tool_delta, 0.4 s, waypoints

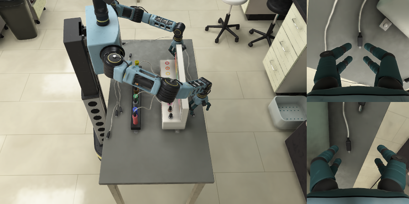R 277 1249 836, 1 100 -4, 96 0 28, 88, tips 18 -52 131, 19 52 131, -19 52 131, -19 -52 131. L 166 1249 1329, -2 100 4, -84 0 -54, 27, tips 19 22 131, 19 -22 131, -19 -21 132, -19 22 131. Base. Camera 1306, 0 82 58, 100 0 0

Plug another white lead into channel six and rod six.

R530500538500500498501t500499500i500500500m500500500r500500500 L536505541500500500499t500500501i500500500m500500500r500500500
